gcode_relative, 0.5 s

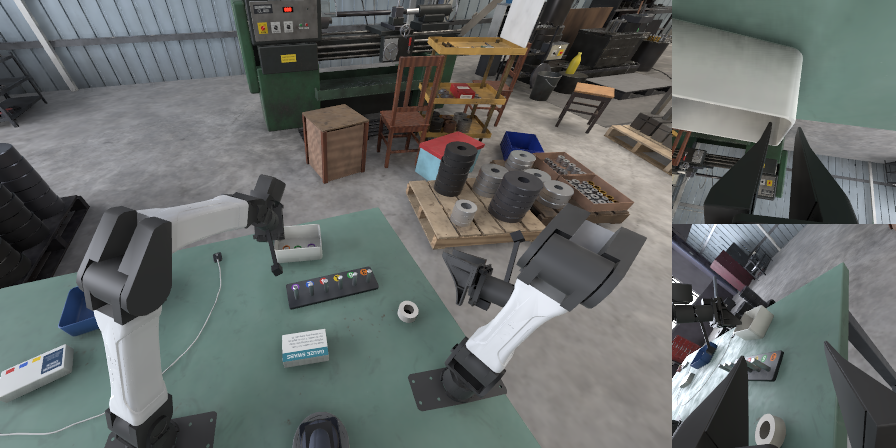R 305 -373 990, 76 61 -20, 44 -73 -53, 75. L 495 77 921, 63 -4 -77, 4 100 -1, 24. Camera -79 -14 1510, 72 -12 -69, -16 -99 0

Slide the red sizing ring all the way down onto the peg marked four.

T2 G91 G1 X0.5 Y-0.3 Z0.2 A-0.1 B-0.1 C0.0 S0.0
